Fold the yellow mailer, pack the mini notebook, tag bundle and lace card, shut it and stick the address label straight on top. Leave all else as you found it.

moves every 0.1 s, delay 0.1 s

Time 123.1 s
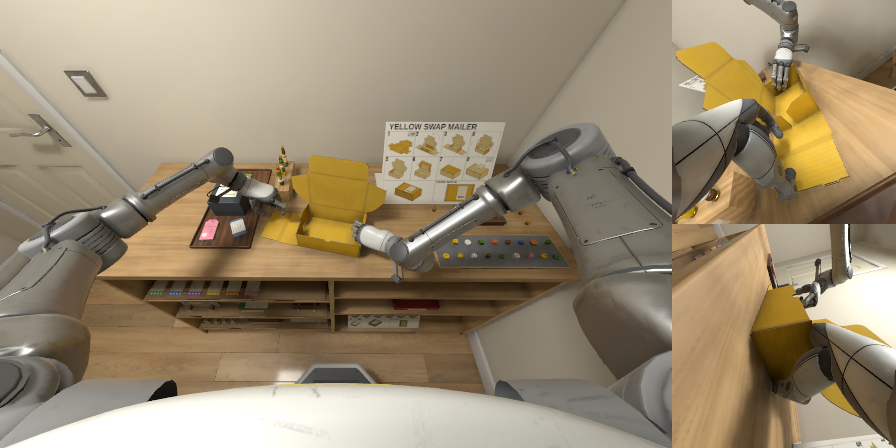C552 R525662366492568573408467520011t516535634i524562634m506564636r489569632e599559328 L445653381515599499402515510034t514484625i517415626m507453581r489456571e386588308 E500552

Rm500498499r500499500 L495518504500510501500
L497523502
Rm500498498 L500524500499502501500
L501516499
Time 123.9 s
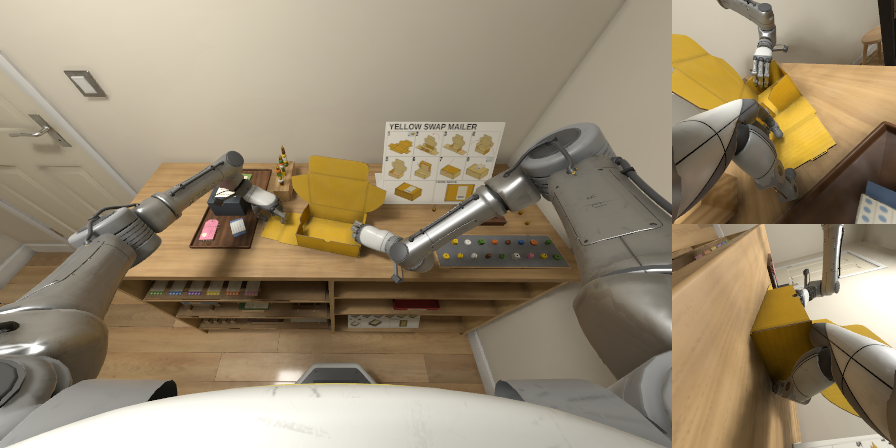C552 R525662366492568573408467520012t516535634i523562633m507564635r489569632e599559328 L444664382514599497404514522034t514484625i517415626m507453581r489456571e395592312 E500552

L509500498e503499502
L508500498t500498501e503500501
L506500498
Rm499498499r500499500 L504499499t501493501
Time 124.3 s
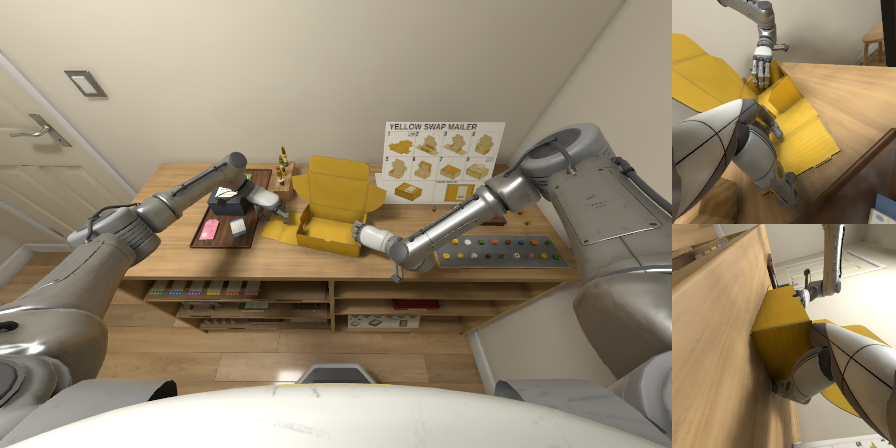C552 R525662366492568573408467520011t516535634i524562633m507564635r489569632e599560328 L447664381513599497403514522040t513490625i517415626m507453581r489456571e394592312 E500552

L503497499t501491500
L504493499t502490500
L504490499
L505488498t502489500
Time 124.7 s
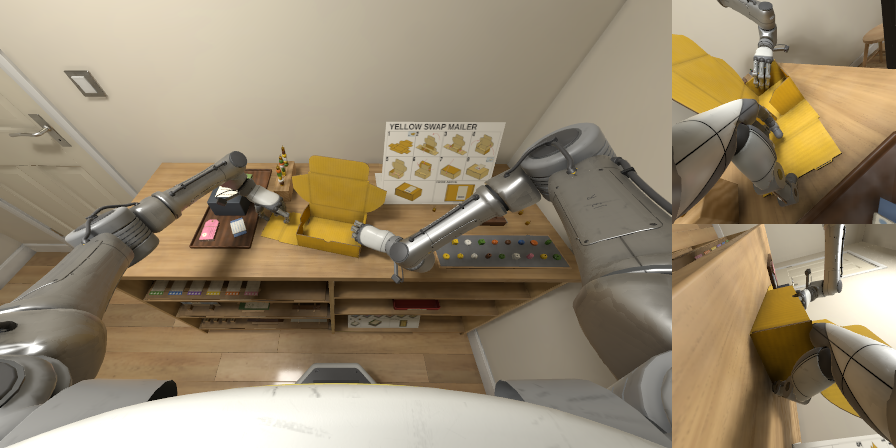C552 R525662365492568573408467520011t516535634i524562633m506564635r489569632e599559328 L447662381513599497403514522040t513490626i517415626m507453581r489456571e393591312 E500552

L506488498t502488499
Rm500498500 L507487498t502487499
L509486497t503485498
L511485497
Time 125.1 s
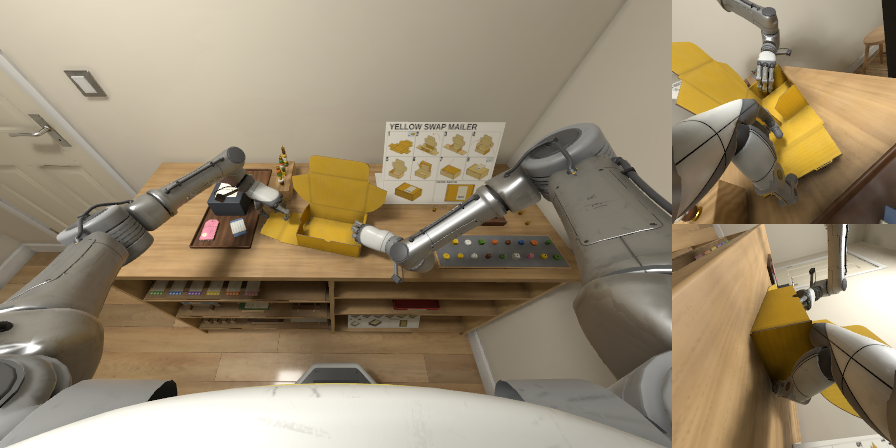C552 R525662365492568573408467520011t516535634i524562633m506564635r489569632e600560328 L448658381513599497403514522040t513490627i517415626m507453581r489456571e392590312 E500552

Rr500501500 L513485496t503484498
L515487496500500499500t503483497
Rm500499499 L517490495t503482497
L517492495t503483498
